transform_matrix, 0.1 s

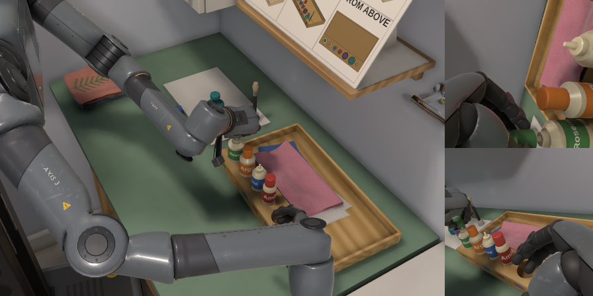R 527 -326 143, -42 67 -61, 85 52 0, 53, tips 17 12 124, 27 81 125, 6 81 125, -13 40 67. L 553 -14 132, 0 62 -78, -100 -6 -5, 16, tips 17 -28 123, 25 -60 125, 6 -61 125, -14 -42 56. Camera 261 -930 991, 19 70 -69, 96 -27 -1
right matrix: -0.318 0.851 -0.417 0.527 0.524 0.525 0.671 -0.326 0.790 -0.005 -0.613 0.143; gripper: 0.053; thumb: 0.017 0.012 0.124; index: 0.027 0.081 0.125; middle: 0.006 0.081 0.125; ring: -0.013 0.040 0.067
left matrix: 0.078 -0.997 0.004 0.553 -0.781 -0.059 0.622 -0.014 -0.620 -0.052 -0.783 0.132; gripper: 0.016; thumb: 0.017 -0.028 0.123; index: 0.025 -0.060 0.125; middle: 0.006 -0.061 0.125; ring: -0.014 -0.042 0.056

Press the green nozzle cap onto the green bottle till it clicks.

right matrix: -0.318 0.851 -0.417 0.527 0.524 0.524 0.671 -0.326 0.790 -0.005 -0.613 0.143; ring: -0.013 0.041 0.066
left matrix: 0.078 -0.997 0.004 0.553 -0.781 -0.058 0.622 -0.014 -0.620 -0.052 -0.783 0.127; gripper: 0.000; thumb: 0.019 -0.048 0.117; index: 0.024 -0.049 0.121; middle: 0.006 -0.052 0.121; ring: -0.013 -0.042 0.056
